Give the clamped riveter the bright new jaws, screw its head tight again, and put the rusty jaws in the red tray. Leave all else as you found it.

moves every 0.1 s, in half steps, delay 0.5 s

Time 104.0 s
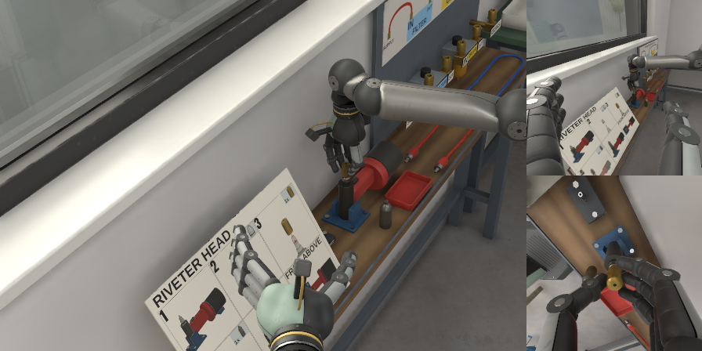C539 R528747554500600500447500585015t500484645i523511645m500517646r477511645e606691515 L496665407502507600598521497126t500576645i523426647m500426647r477426647e570660316

R501498499500396500500t500510496
R501498499499394501500
R501498499499396501500
R501498499500396500500t500509497m500491497
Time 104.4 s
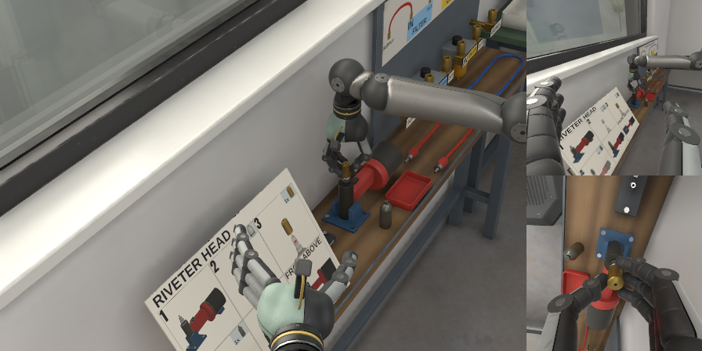C539 R528746554500600500402500521014t500485644i523510645m500517647r477510645e608692514 L496665407502507600598521497126t500576645i523426647m500426647r477426647e570660316

R503498500500396500500
R504496499500396500500
R504496499500396500500e493494504
R504496499500396500500
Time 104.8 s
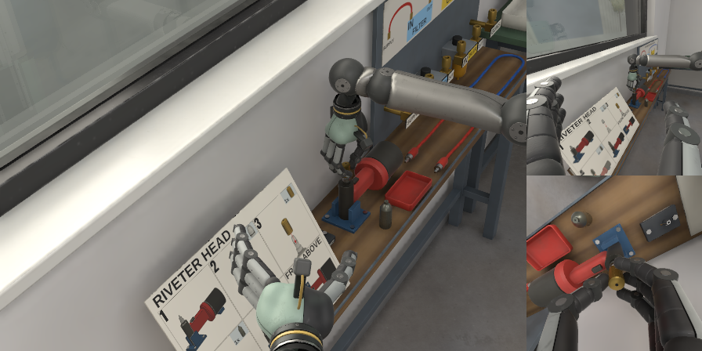C539 R528746554500600500417500444014t500486644i523509644m500518647r477509644e608692513 L496665407502507600598521497126t500576645i523426647m500426647r477426647e570660316

R504492499500420500500
R504486499500462500500
R506486500
Rt500508497m500489497
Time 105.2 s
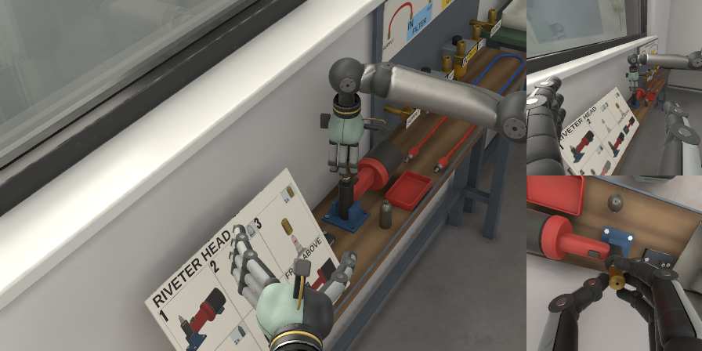C539 R527746554500600500483500401014t500486644i523509644m500518647r477509644e606691514 L496665407502507600598521497126t500576645i523426647m500426647r477426647e570660316

hold
Rt500504498i500501501m500491497r500501501
Rt500502499i500503501m500492497r500503501
Rt500501500i500501501m500496499r500501501
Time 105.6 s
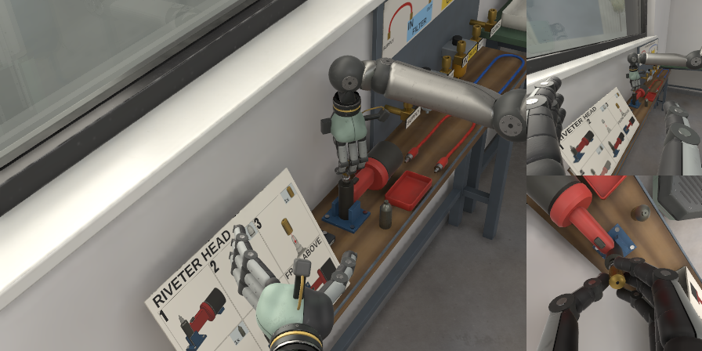C539 R527744554499600500530500404014t500486645i523509644m500518647r477509644e605690514 L496665407502507600598521497126t500576645i523426647m500426647r477426647e570660316

R503498500t500501500i500499499m500501500r500499499
Rt500501499i500499499r500499499
Rt500500499i500500499m500501500r500500499
Ri500502500m500501500r500502500
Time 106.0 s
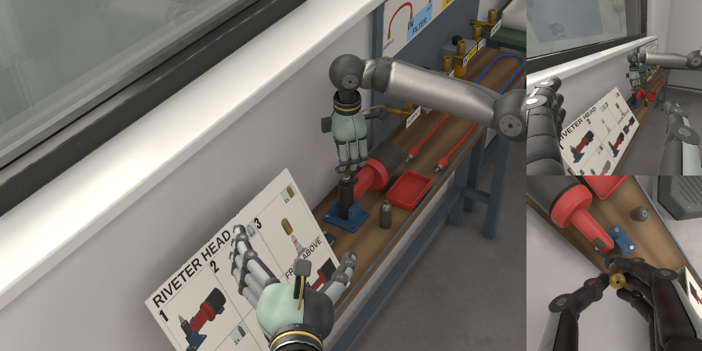C539 R528744554500600500529500404014t500486645i523509645m500518647r477509645e604690513 L496665407502507600598521497126t500576645i523426647m500426647r477426647e570660316

Rt500499500m500501500
Rt500495500i500506501m500505500r500506501
Rt500492500i500508501r500508501
Ri500508501m500503499r500508501
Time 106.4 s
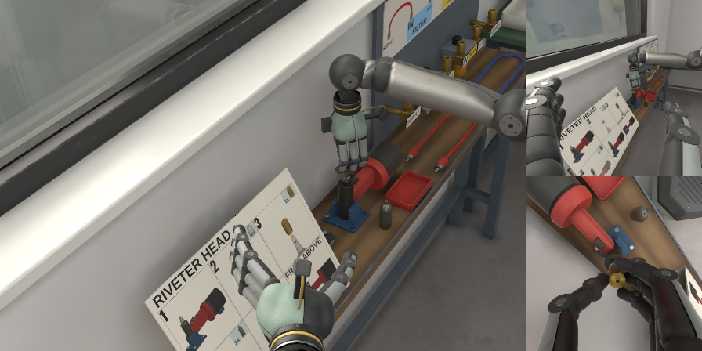C539 R528744554500600500529500404017t500485645i523509644m500520647r477509644e604690513 L496665407502507600598521497126t500576645i523426647m500426647r477426647e570660316

Rt500496500i500506501m500500499r500506501
Ri500504501m500498499r500504501
Rm500498500
R503500500500524500500
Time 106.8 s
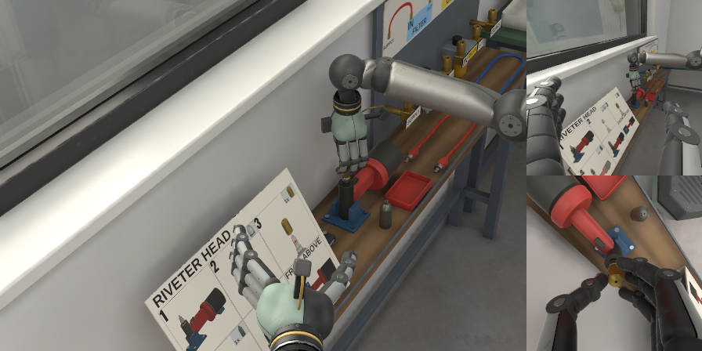C539 R528744554500600500529500404023t500482645i523513645m500522647r477513645e604690513 L496665407502507600598521497126t500576645i523426647m500426647r477426647e570660316

R503502500500568500500
R504502502500596500500
R504502502500604500500
R501502501500606500500
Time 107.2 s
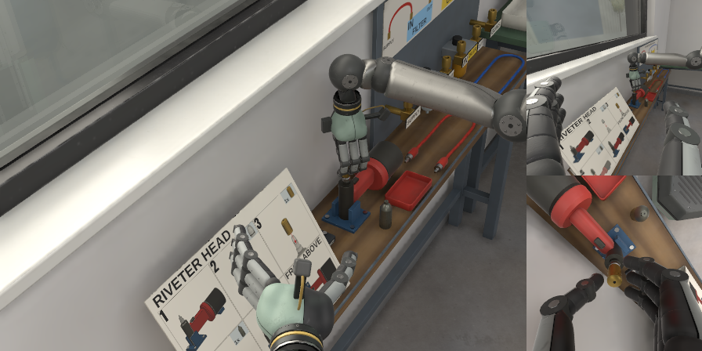C539 R528744554500600500529500404028t500477645i523520646m500523646r477520646e604690513 L496665407502507600598521497126t500576645i523426647m500426647r477426647e570660316

R503502500499608501500
R503502500499606501500
R503502500500606500500
R503502500500606500500
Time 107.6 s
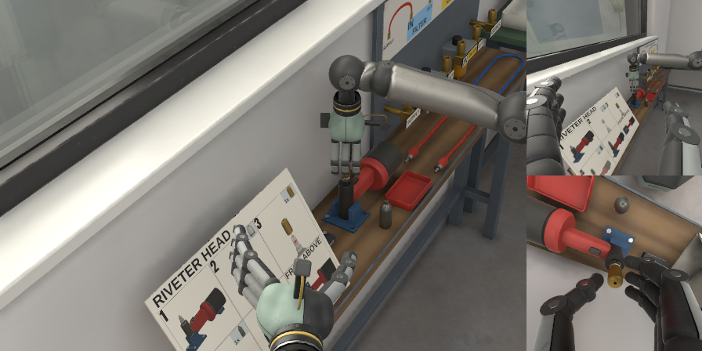C539 R528745554500600500476500403027t500477645i523521646m500522647r477521646e606691513 L496665407502507600598521497126t500576645i523426647m500426647r477426647e570660316

R504504502500606500500
R504504502500606500500t500503500i500497500m500497500r500497500
R501502501500606500500t500506500i500496500m500495500r500496500
R503500500500582500500t500504500m500495500r500496500
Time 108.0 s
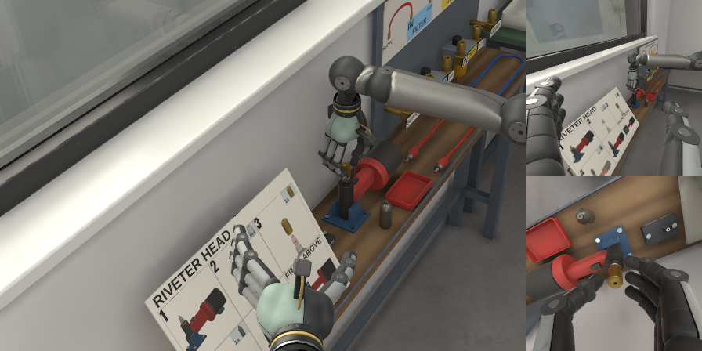C539 R527745554500600500413500451027t500477645i523521646m500522647r477521646e608692513 L496665407502507600598521497126t500576645i523426647m500426647r477426647e570660316

R503500500500538500500t500504500i500496500m500495500r500496500
Rt500504500i500496500m500495500r500496500
Rt500504500i500496500m500499500r500496500
R503498500t500503499i500499500m500497499r500499500
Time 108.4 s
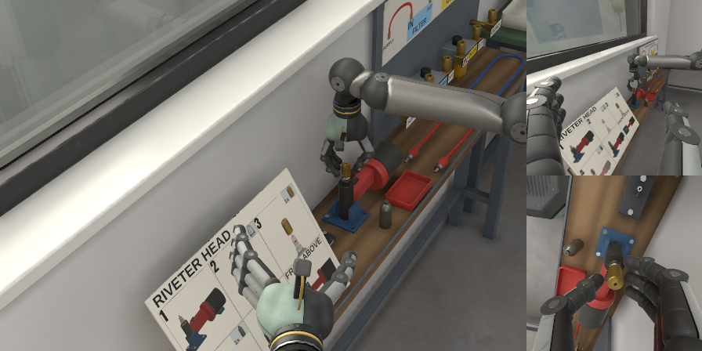C539 R528746554500600500405500530025t500478645i523520646m500521647r477520646e608692513 L496665407502507600598521497126t500576645i523426647m500426647r477426647e570660316

R503498500500476500500t500511495i500496498m500493497r500496498
R501498501500432500500t500517492i500493497m500488496r500493497
R501498501500402500500t500514494i500495498m500490497r500494498
R500498500500396503500t500512495i500497499m500489496
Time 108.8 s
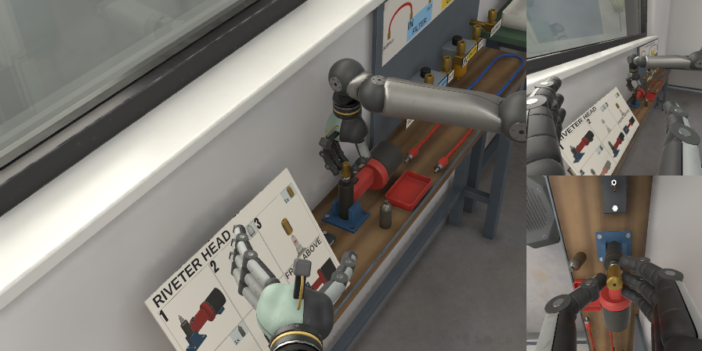C539 R528747554500600500416500555016t500482645i523515646m500517647r477515646e607691514 L496665407502507600598521497126t500576645i523426647m500426647r477426647e570660316

R501498501499394501500t500510496m500489496r500499500
R500498500500392500500t500509497i500500501r500501500
R501498499500394500500t500508497m500488496
R500496500500392500500t500508497
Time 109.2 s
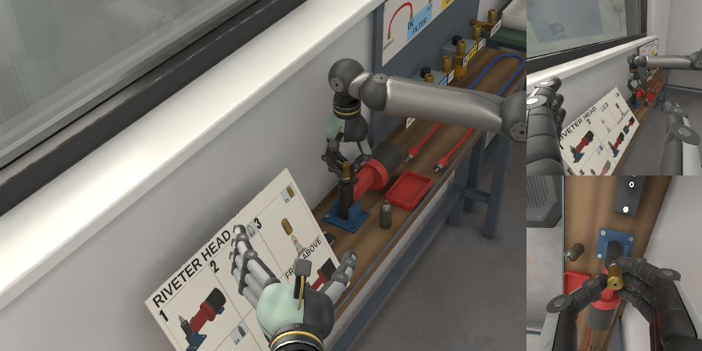C539 R528747554501600500403501524014t500485644i523510644m500517647r477510644e608692514 L496665407502507600598521497126t500576645i523426647m500426647r477426647e570660316

R500496503500392500500t500508497r500501501
R500496503500392500500
R499494501500394503500
R497494500500392503500e488494505
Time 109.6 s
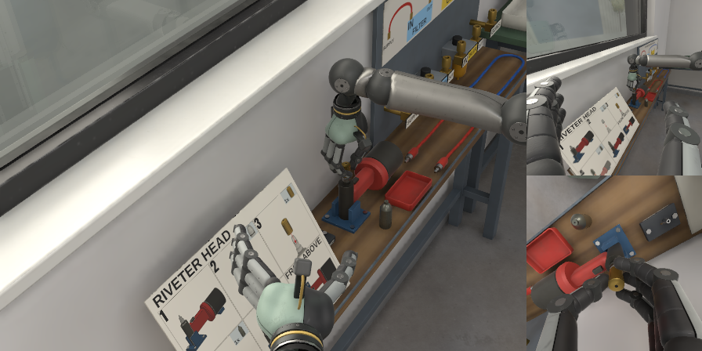C539 R528747554500600500416500446014t500486644i523509644m500518647r477508644e608692513 L496665407502507600598521497126t500576645i523426647m500426647r477426647e570660316

R499492499500416500500
R499486499500462500500
R497484497500490500500
Rt500508497i500501500m500491497
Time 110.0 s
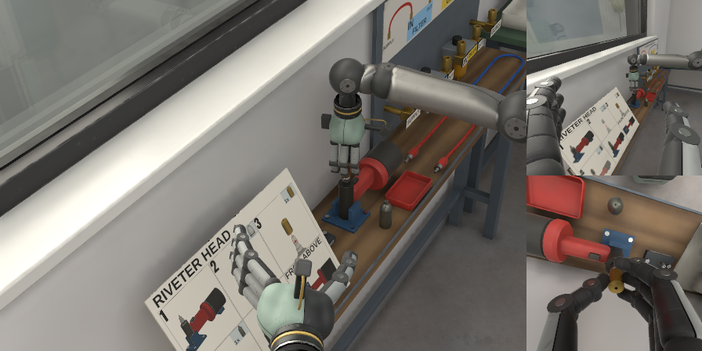C539 R528746554501600500481500402014t500485644i523509645m500517647r477509645e606691514 L496665407502507600598521497126t500576645i523426647m500426647r477426647e570660316

hold
Rt500508497i500499500m500491497r500499500
Ri500499500
R497488500500504503500t500507497
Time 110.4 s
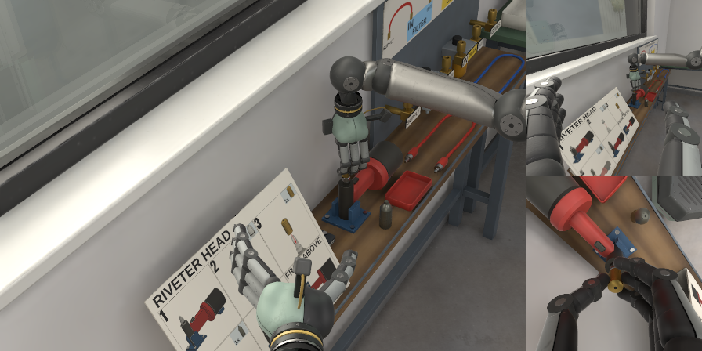C539 R529745555501600500529500404013t500485644i523509645m500516647r477509645e605690514 L496665408502507600598521496126t500576645i523426647m500426647r477426647e570660316

R499482499501508504500t500506498i500501500m500492497
R501472499505516506500
R504462499507522507500t500504499r500501500
R507462496507524507500t500502500i500502501m500493498
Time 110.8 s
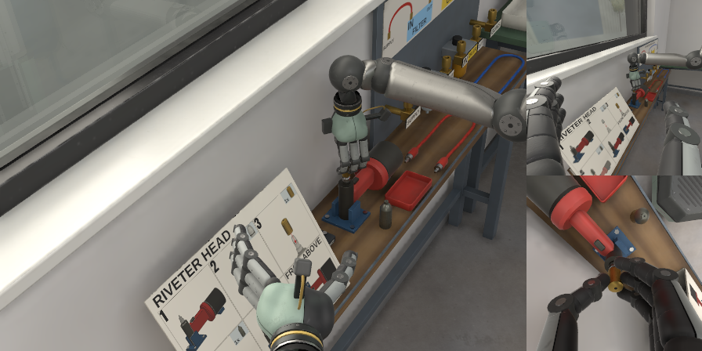C539 R528745554501600500529500404012t500486644i523509645m500515647r477509645e604690514 L496665407502507600598521497126t500576645i523426647m500426647r477426647e570660316

R507470493505520506500
R509484483505514506500m500494498
R510492469505512506500m500495499r500501501
R516502450507516507500t500502499i500501500m500496499r500502501
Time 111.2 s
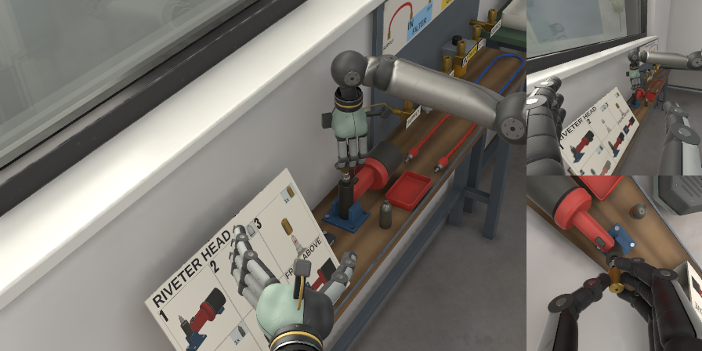C539 R528740554497600503521503402011t500486644i523509645m500515647r477509645e605691512 L496665407502507600598521497126t500576645i523426647m500426647r477426647e570660316

R522508423509520510500
R525528415507524507500m500495498
R522558426500524503500
R516586450492520497500t500503499r500499500
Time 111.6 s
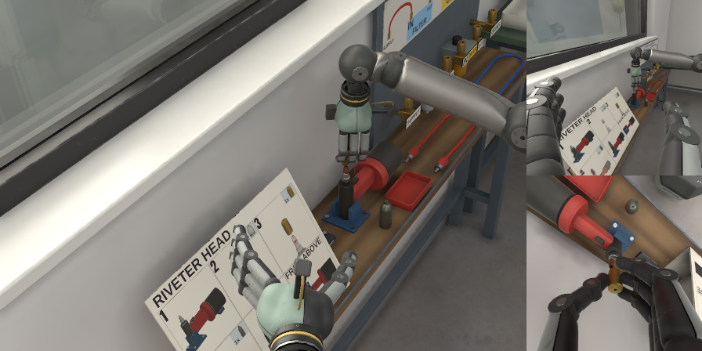C539 R529735551493599508508509401011t500485645i523511646m500514647r477510645e608693508 L496665407502507600598521497126t500576645i523426647m500426647r477426647e570660316

R507602472486516494500t500504499i500499500
R502604485482516492500t500505499
R502598487483514491500m500495499r500499500
R505582485486512494500t500505498i500499500m500494498r500498499
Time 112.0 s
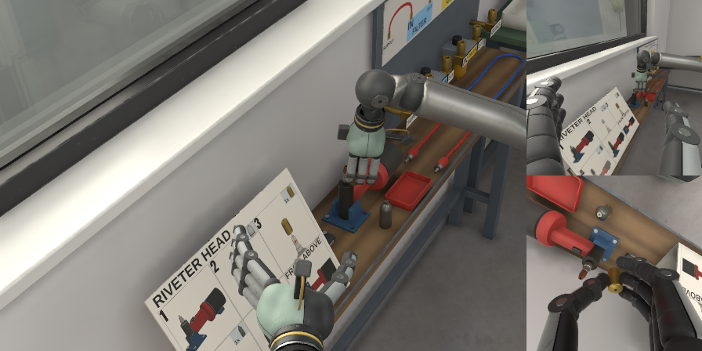C539 R533740535490598515491514401011t500485645i523511646m500514647r477511646e621699504 L496665407502507600598521497126t500576645i523426647m500426647r477426647e570660316

R505556490492508497500
R504530496496504498500t500505498i500498500m500493498r500497499
hold
Rt500504499i500499500m500494498r500499500
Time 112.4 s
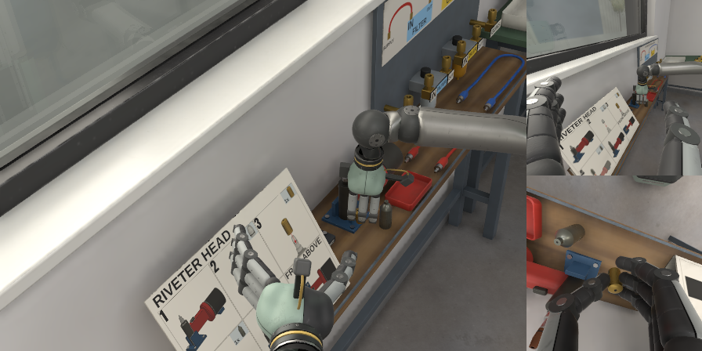C539 R534762528497600506478505403010t500486645i523511646m500514647r477511646e623699505 L496665407502507600598521497126t500576645i523426647m500426647r477426647e570660316

Rt500503499i500501500
hold
R503498500500502503500m500495498
R503498500501506504500
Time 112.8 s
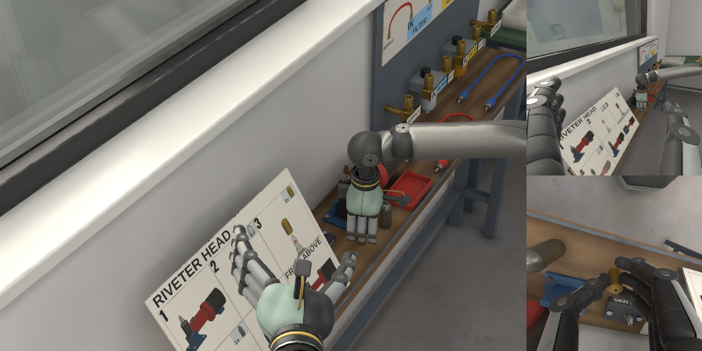C539 R535773526500600500473500404009t500486645i523510646m500513647r477511646e620698506 L496665407502507600598521497126t500576645i523426647m500426647r477426647e570660316

R504500499502512509500
R506502500505520514500
R507502499509524519500
R506500497510526520500
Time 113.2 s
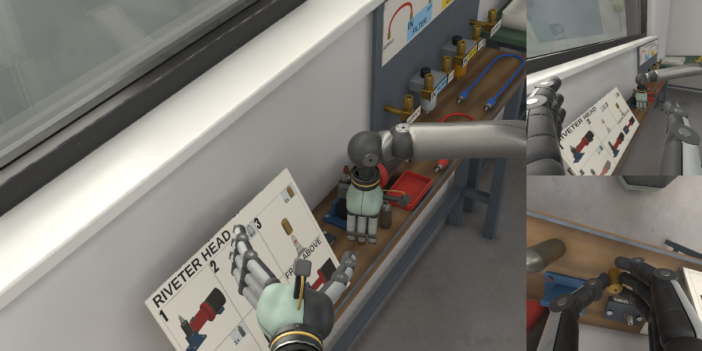C539 R535773526500600500473500404009t500486645i523510646m500513647r477511646e620698506 L496665407502507600598521497126t500576645i523426647m500426647r477426647e570660316

R507502496508526520500
R506502497506526519500
R504504499506520513500
R503508500504510507500
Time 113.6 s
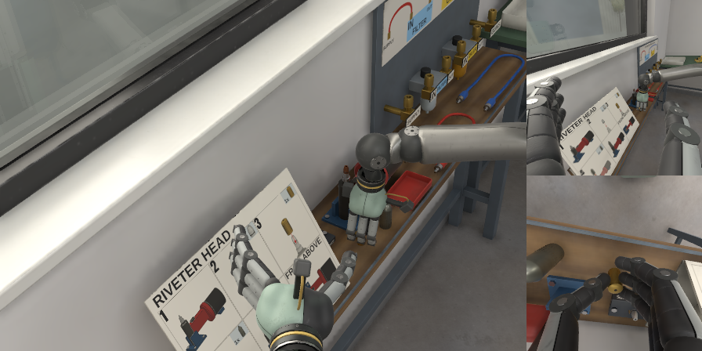C539 R535773526492600504462500407009t500486645i523510646m500513647r477511646e625700506 L496665407502507600598521497126t500576645i523426647m500426647r477426647e570660316

R501514501501504504500
R503524500
R503524500
R501516501
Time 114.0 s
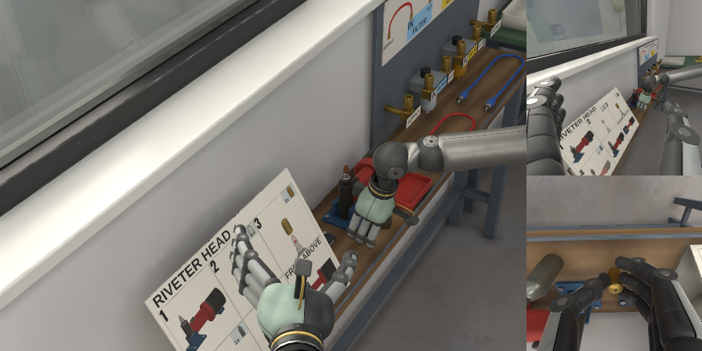C539 R536774525480597512445499416009t500486645i523510646m500513647r477511646e635701508 L496665407502507600598521497126t500576645i523426647m500426647r477426647e570660316

R503510500t500502499m500498499
R504508499t500500501m500501500r500501500
Rt500499500i500501500
Rt500499500m500502501r500501500
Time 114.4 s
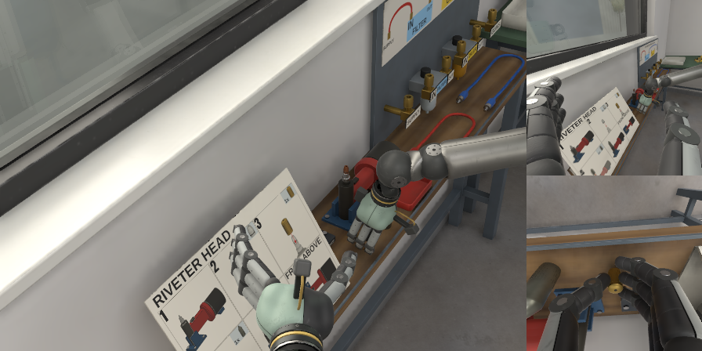C539 R536778525478597514442499418009t500486645i523510646m500513647r477511646e636701510 L496665407502507600598521497126t500576645i523426647m500426647r477426647e570660316

Rt500499500i500502500r500501500
Rt500498500i500502500m500502500r500501500
Rt500494500i500507501m500505500r500506500
Rt500491500i500513501m500508500r500511500
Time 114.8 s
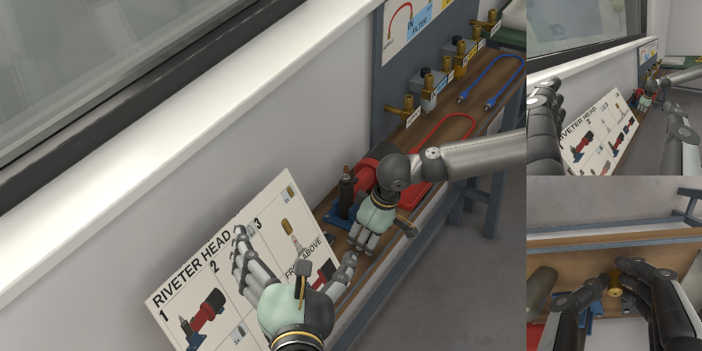C539 R536780525478596514442499418010t500485645i523510646m500513646r477511646e635701510 L496665407502507600598521497126t500576645i523426647m500426647r477426647e570660316

Rt500491500i500516501m500508500
Ri500515501
Ri500512500
hold
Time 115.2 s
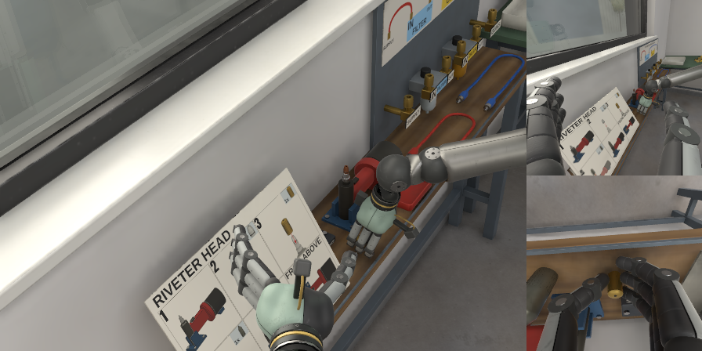C539 R536780525478597514442499418013t500484645i523511645m500515647r477513646e635701510 L496665407502507600598521497126t500576645i523426647m500426647r477426647e570660316

Ri500505501
Ri500502501
Ri500500501
R501500501i500499501
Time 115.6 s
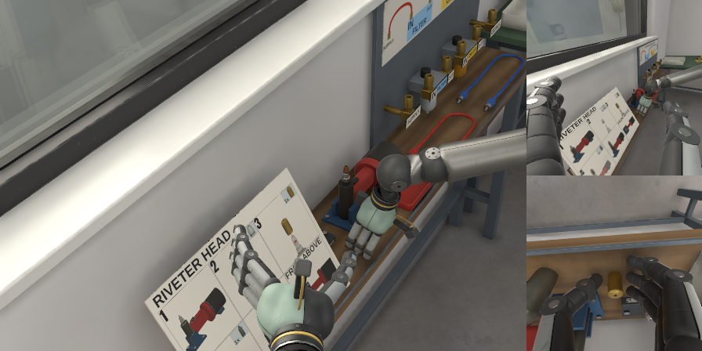C539 R536780525478597514442499418030t500475645i523526646m500523647r477523646e635701510 L496665407502507600598521497126t500576645i523426647m500426647r477426647e570660316

Ri500498501
R501496501499500499500i500497501
R501490501497500494500i500496501
R500474503494500487500i500496500
R500458503487500480500
R503444506487500482500t500504500i500496499m500496500r500497500
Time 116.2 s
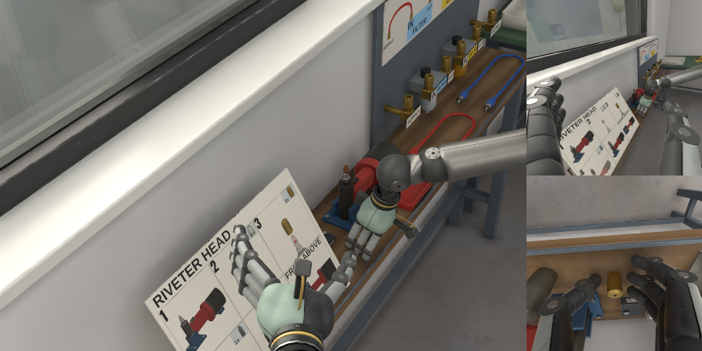C539 R536780525478597514442499418032t500474645i523529646m500524647r477524646e635701510 L496665407502507600598521497126t500576645i523426647m500426647r477426647e570660316

R508438509495500491500t500503499m500498499r500499500
R515432516504502504500t500504499i500497499m500498499r500499500
R523426525513502518500t500502500m500498500r500499500
R526424528521500526500t500501500i500500501m500501500r500501500
